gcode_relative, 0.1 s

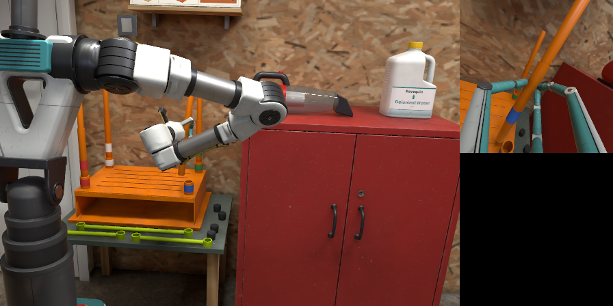R 582 -284 834, 98 -19 -10, -20 -98 -8, 13, tips 0 -28 198, 3 4 199, -3 4 199. Base. Camera -821 -520 1154, 96 6 -28, 7 -100 3

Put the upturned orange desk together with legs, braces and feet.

G91 G1 X-3.8 Y-2.6 Z0.1 A-1.0 B-0.7 C0.3 S47.4
